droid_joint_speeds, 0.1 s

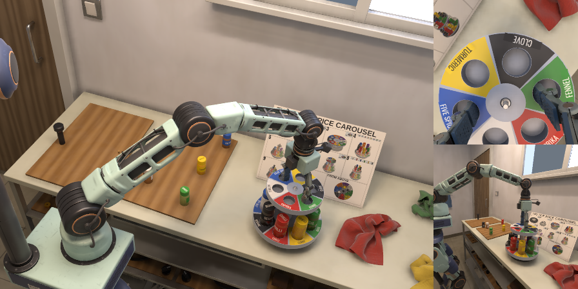R joints 44 53 -11 55 10 68 -16, 470 -503 213, 5 -4 -100, -62 -79 0, 85. Torso joints 407. Base. Camera -556 -506 1302, 70 19 -68, 32 -94 6

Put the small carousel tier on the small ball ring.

[0.01, 0.01, 0.01, 0.00, 0.01, -0.01, -0.01, 0.30, -0.001, 0.000, 0.000, 0.00]
